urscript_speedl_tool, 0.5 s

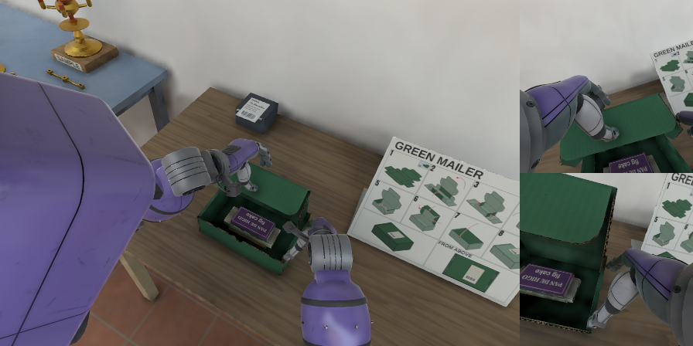R 145 705 366, -33 93 14, 60 9 79, 96, tips 17 -14 122, 23 106 124, 6 106 125, -10 40 66. L 34 556 457, 43 89 15, -37 32 -87, 50, tips 15 -12 124, 23 -77 126, 7 -77 125, -10 -40 66. Base. Camera 788, 5 77 64, 100 -6 0

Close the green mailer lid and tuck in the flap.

speedl(in_tool([0.000, 0.000, 0.000, 0.00, 0.00, 0.00]), a=5) # right
rq_move(17) # right
set_thumb([0.000, 0.000, 0.000]) # right
set_index([0.000, 0.000, 0.000]) # right
set_middle([0.000, 0.000, 0.000]) # right
set_ring([0.000, 0.000, 0.000]) # right
speedl(in_tool([-0.013, 0.053, 0.031, -0.31, 0.03, -0.01]), a=5) # left
rq_move(136) # left
set_thumb([-0.001, -0.011, -0.001]) # left
set_index([0.000, 0.004, -0.002]) # left
set_middle([-0.001, 0.006, -0.002]) # left
set_ring([0.000, 0.000, 0.000]) # left
set_base([0.000, 0.000, 0.000])
